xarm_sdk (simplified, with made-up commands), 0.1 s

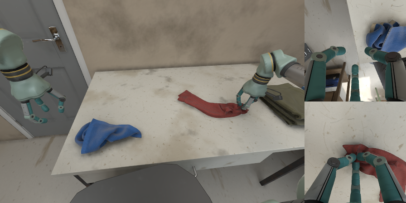R 445 -599 809, 0 0 -100, 20 98 0, 3, tips 0 -6 147, 10 6 146, -9 7 146. L 510 249 929, 0 0 -100, 18 -98 0, 50, tips 0 33 147, 29 -17 147, -28 -17 146. Base. Head -15 42. Camera 106 -24 1271, 72 -19 -67, -26 -97 0
right.set_servo_cartesian([445.4, -598.7, 808.8, 179.8, -0.1, 168.6])
right.set_gripper_position(18)
right.move_thumb(0.0, -5.9, 146.8)
right.move_index(9.9, 6.0, 145.7)
right.move_middle(-8.9, 6.8, 146.5)
left.set_servo_cartesian([509.5, 249.4, 929.5, 179.9, 0.2, 10.2])
left.set_gripper_position(298)
left.move_thumb(0.0, 32.8, 146.8)
left.move_index(28.7, -16.7, 146.5)
left.move_middle(-28.2, -16.7, 146.4)
base.move(0.0, 0.0, 0.0)
head.move(-15.0, 42.0)

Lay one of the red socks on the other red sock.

right.set_servo_cartesian([443.3, -596.3, 809.1, 179.8, -0.1, 168.6])
right.set_gripper_position(196)
right.move_thumb(0.0, 21.6, 127.2)
right.move_index(-20.8, -12.2, 119.0)
right.move_middle(23.8, -13.5, 117.8)
left.set_servo_cartesian([509.7, 250.1, 929.1, 179.9, 0.2, 10.2])
left.set_gripper_position(303)
left.move_thumb(0.0, 32.5, 146.3)
left.move_index(28.9, -16.9, 146.6)
left.move_middle(-28.3, -16.8, 146.4)
base.move(-1.0, -1.1, -0.1)
